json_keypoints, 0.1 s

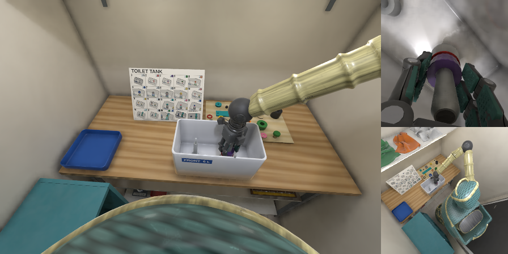R 545 -45 112, 1 0 -100, 63 -77 0, 50. Base. Camera 124 19 704, 63 17 -75, 26 -97 0
{"arm": {"points": [543.9, -45.0, 231.9, 522.5, -18.2, 111.7, 566.7, -72.2, 112.0]}, "base": [0.0, 0.0, 0.000]}

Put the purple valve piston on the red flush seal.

{"arm": {"points": [544.5, -45.5, 211.7, 526.2, -22.7, 91.6, 563.4, -68.2, 91.7]}}
